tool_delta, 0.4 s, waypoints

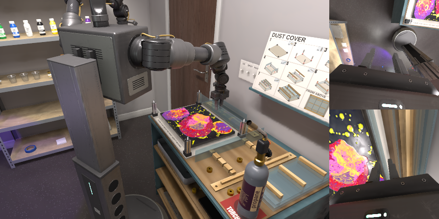R 330 658 1205, 0 100 0, 91 0 41, 22. L -267 285 1399, 0 100 0, 30 0 -95, 50. Base. Camera 1588, -2 48 88, 100 3 0

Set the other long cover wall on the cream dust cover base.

R497499463500499504500 L500500500 B500500500
